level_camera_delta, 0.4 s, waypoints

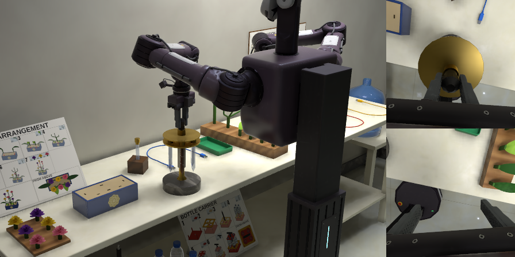R 275 694 2123, 0 100 0, 50 0 87, 110. L -42 693 1936, 0 100 -1, 63 1 78, 30. Base. Camera 967, 0 35 94, 100 0 0

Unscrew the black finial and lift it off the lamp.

R500500500 L500500500500547500510
